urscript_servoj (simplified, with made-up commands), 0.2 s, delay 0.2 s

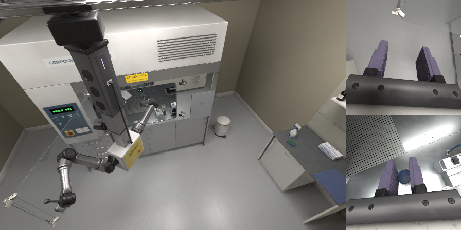R joints 23 130 -59 111 -133 38 102, 282 -767 270, 35 -71 -61, -90 -44 0, 21. L joints 152 21 51 106 71 102 -120, 42 647 499, 63 25 -74, 38 -93 0, 50. Torso joints 358. Base. Camera -854 642 1722, 32 -64 -69, -90 -43 -2
right: servoj([0.4080, 2.2632, -1.0284, 1.9390, -2.3176, 0.6559, 1.7750])
right: rq_move(198)
left: servoj([2.6575, 0.3659, 0.8821, 1.8425, 1.2432, 1.7820, -2.0895])
left: rq_move(120)
set_torso([0.358])
set_base([0.000, 0.000, 0.0000])

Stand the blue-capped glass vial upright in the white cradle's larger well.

right: servoj([0.4594, 2.3243, -1.2414, 1.8056, -2.2789, 0.4747, 1.7366])
right: rq_move(208)
left: servoj([2.6567, 0.3659, 0.8825, 1.8434, 1.2432, 1.7812, -2.0901])
set_base([0.000, 0.000, -0.0001])
